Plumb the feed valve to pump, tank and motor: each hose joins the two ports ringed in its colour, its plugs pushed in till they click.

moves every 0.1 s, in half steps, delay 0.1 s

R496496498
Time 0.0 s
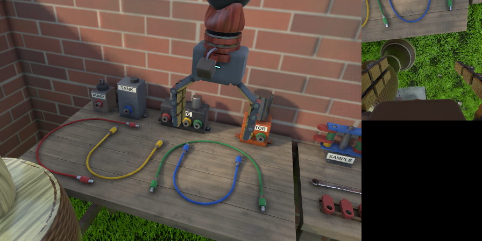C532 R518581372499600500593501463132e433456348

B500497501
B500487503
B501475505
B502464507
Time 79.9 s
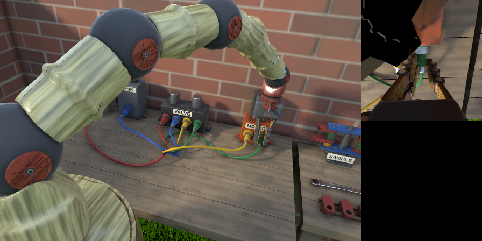C532 R584657467501600504595500470018e518532401

hold
R495494496
hold
hold
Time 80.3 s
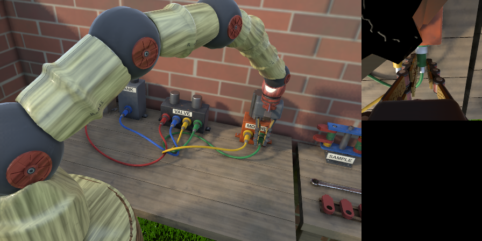C532 R584657467502600504595500470020e517532400

hold
hold
hold
R498486497
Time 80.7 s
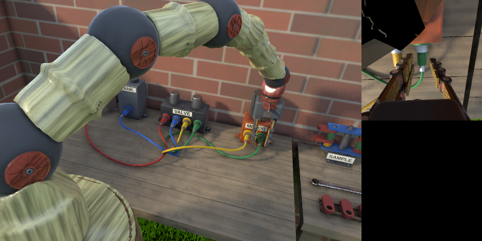C532 R583657466502600504595500470036e517531400

R494464492
R492438481
R487422468
R481414448501500502524
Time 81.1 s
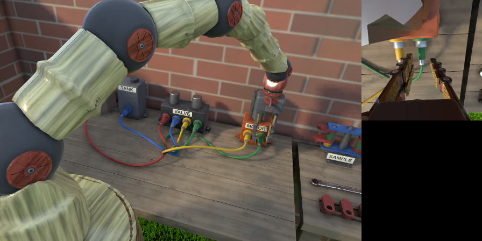C532 R582646463502600505595500470036e515521397

R475408429
R472406417498500501500
R468410412
R469418417
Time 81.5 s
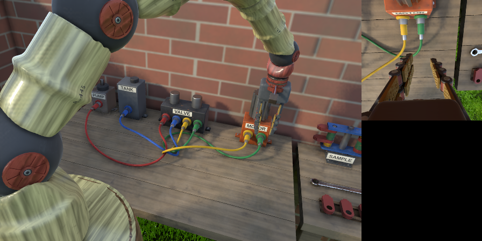C532 R577627447502600505595500470044e509499385

R474430428
R480444443
R486458459
R490474475
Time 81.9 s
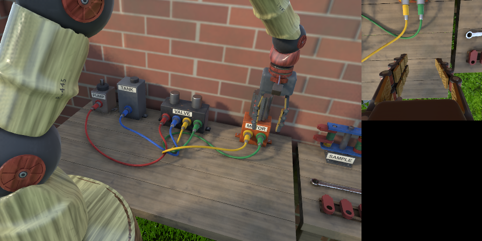C532 R573615434502600505595500470060e503487376

R495488489
hold
hold
R496496498
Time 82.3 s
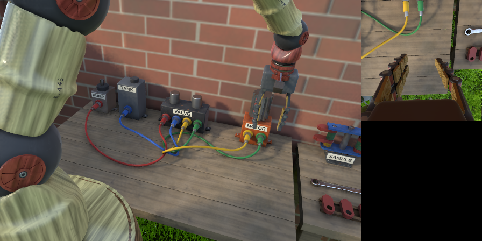C532 R573614433501600505595500470060e502486375

hold
hold
hold
hold
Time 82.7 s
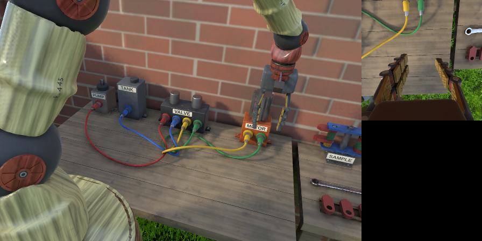C532 R572614433501600504595500470060e502486375

hold
hold
hold
hold
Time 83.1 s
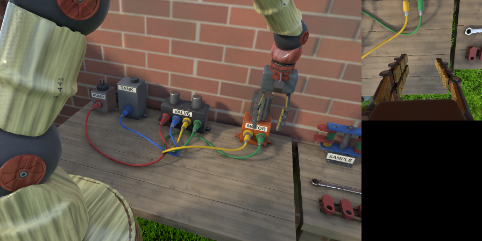C532 R572614433501600504595500470060e502486375

hold
hold
hold
hold
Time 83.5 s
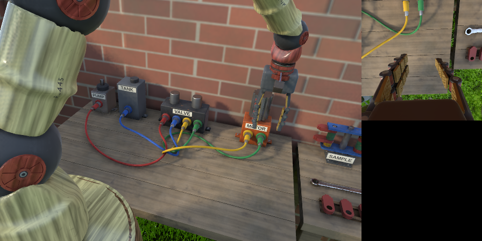C532 R572614433501600504595500470060e502486375

done
